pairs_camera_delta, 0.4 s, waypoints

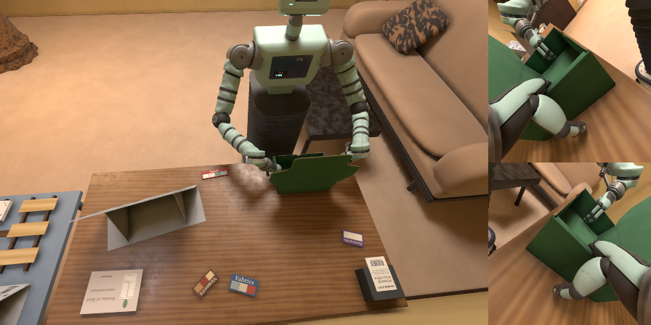R 147 63 1132, -1 54 84, 100 1 0, 33, tips 13 15 104, 17 63 105, 4 59 104. L 418 45 1148, -3 54 84, 98 -14 13, 33, tips 13 -15 104, 18 -63 105, 4 -60 105. Base. Camera 1769, 2 -54 -84

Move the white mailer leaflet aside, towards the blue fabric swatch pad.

R: position x=+2 y=-58 z=-90 rotation rx=+0.0 ry=-0.6 rz=+0.4 grip=+1 thumb thumb_x=+0 thumb_y=+0 thumb_z=-1 index index_x=+0 index_y=+0 index_z=+0 middle middle_x=+0 middle_y=+4 middle_z=+1 | L: position x=+0 y=-58 z=-90 rotation rx=+0.2 ry=+0.5 rz=-0.3 grip=+1 thumb thumb_x=+0 thumb_y=+0 thumb_z=+0 index index_x=+0 index_y=+1 index_z=+0 middle middle_x=+0 middle_y=-3 middle_z=+0 | base forward=+0 left=+0 turn_left=+0.0
